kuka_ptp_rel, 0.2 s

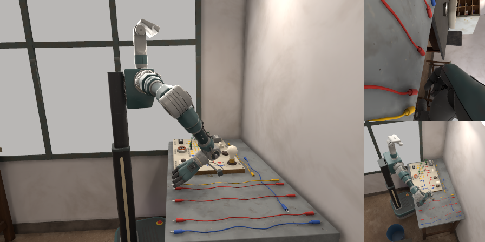R joints 44 79 -98 99 92 -92 140, 139 -389 828, -49 51 -70, -72 -70 -1, 10, tips 18 29 107, 18 65 108, 6 44 74, -10 40 66, -22 39 59. Torso joints 788. Base. Camera -75 -1246 1323, 27 94 -22, 96 -28 -2

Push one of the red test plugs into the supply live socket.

PTP_REL {A1 -0.20, A2 -0.75, A3 -0.03, A4 -0.94, A5 -0.10, A6 0.30, A7 0.15}
GRIP(11.8)
SET_thumb({thumb_x -0.9, thumb_y -2.0, thumb_z 0.0})
SET_index({index_x -1.0, index_y 1.2, index_z 0.0})
